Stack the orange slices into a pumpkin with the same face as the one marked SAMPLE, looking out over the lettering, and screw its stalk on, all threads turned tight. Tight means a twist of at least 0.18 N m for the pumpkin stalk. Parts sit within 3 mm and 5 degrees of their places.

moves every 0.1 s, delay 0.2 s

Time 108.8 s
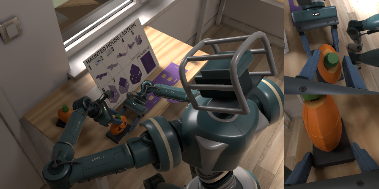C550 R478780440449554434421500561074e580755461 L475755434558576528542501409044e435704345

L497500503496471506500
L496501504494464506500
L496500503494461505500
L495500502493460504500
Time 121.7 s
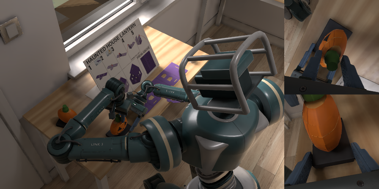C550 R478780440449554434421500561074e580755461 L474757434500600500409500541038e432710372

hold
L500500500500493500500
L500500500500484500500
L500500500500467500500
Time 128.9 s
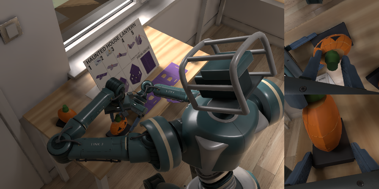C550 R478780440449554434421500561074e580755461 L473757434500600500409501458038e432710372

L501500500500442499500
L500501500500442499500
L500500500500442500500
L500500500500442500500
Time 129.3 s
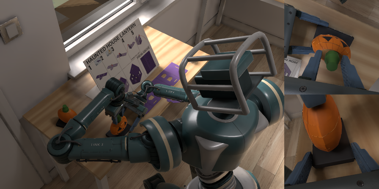C550 R478780440449554434421500561074e580755461 L474757434500600500470500405038e432711372

L500500500500442500500e499496499
L500500500501442500500
L500500500501442500500
L500500500500442499500
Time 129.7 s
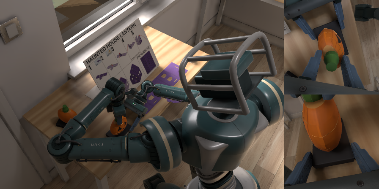C550 R478780440449554434421500561074e580755461 L473757434500600500550500414038e432710372

L500500500500442499500
L500500500500442500500
L500500500500442500500
L500500500501442500500
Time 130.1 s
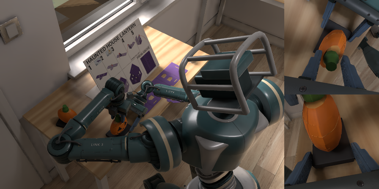C550 R478780440449554434421500561074e580755461 L473757434500600500598500479038e432711372

L500500500501443500500
L500500500500443500500e499498499
L500500500500442499500
L500500500500442499500
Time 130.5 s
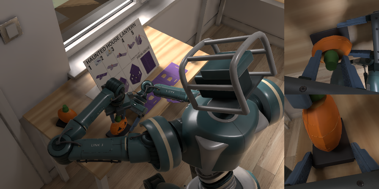C550 R478780440449554434421500561074e580755461 L473757434500600500582500558038e432711372

L500500499500442500500
L500500500500442500500
L500500500500442500500
L500500500500445500462
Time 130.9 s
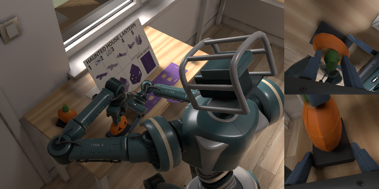C550 R478780440449554434421500561074e580755461 L473757434500600500512500599038e432711372

L500500500500458500500
L500500500500475500500
L500500500500491500500
L500500500500503500500
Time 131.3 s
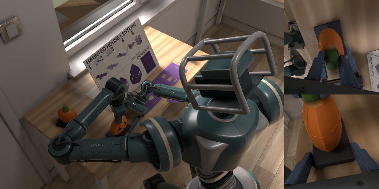C550 R478780440449554434421500561074e580755461 L473757434500600500453500588027e432712372

L500500500500513500500e499495499
L500500500500523500500
L500501500500538500500
L500501500500552500500
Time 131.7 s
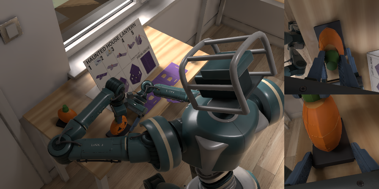C550 R478780440449554434421500561074e580755461 L473757434500600500468500595027e432711372

L500501500500559500500
L500501500500561500500
L500501500500561500500
L500501500500561501500
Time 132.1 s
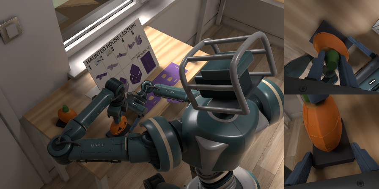C550 R478780440449554434421500561074e580755461 L473757434500600500545499589027e432711371

L500501501500561501500
L500501501500561501500e500497501
L500501501500561501500
L500501501500561501500
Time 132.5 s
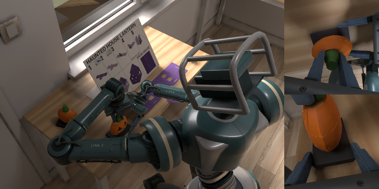C550 R478780440448554434421500561074e580755461 L473757433501600500597499523027e432711371

L500501501500562501500
L501501501500562501500
L501501501500561501500
L501501501500561501500
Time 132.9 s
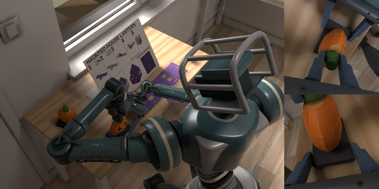C550 R478780440448554434421500561074e580755461 L473757433501600500579499439027e432711371

L501501501500561501500
L501501500500561500500e500496501
L501501500500561500500
L501501500500561500500
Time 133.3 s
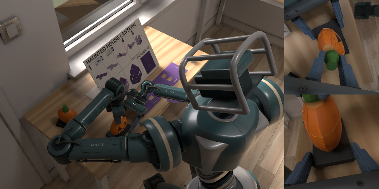C550 R478780440448554434421500561074e580755461 L473757434500600500505500400027e432710372

L501501500500561500500
L501501500500561500500
L501501500500561501500
L501501500500561501500
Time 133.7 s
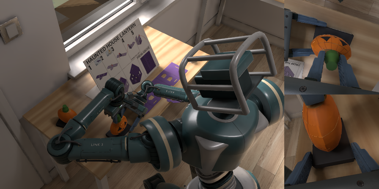C550 R478780440448554434421500561074e580755461 L473757434500600500426501432027e432710371

L501501500499562501500
L501501500499559501511e499496501
L500501500499546501500
L500501500500531501500
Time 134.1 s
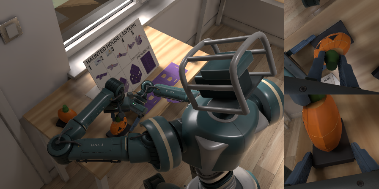C550 R478780440449554434421500561074e580755461 L473757434501600500401501513028e432710372

L500500500500516500500
L500500499500506500500
hold
hold
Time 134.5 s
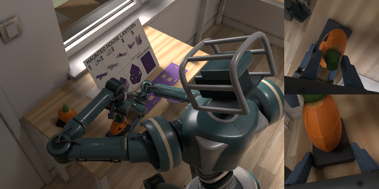C550 R478780440449554434421500561074e580755461 L474758434501600500409500541038e432709372

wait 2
L500500500500493500500
L500500500500483500500
L500500500500465500500
L500499500500449500500
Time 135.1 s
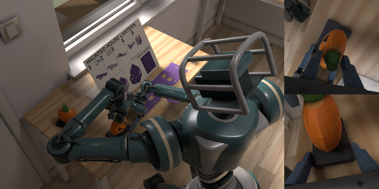C550 R478780440449554434421500561074e580755461 L473758434500600500406500535038e432709371

L500499501500441500500
L500500501501439499500
L500501500501438499500
L500500499500438500500
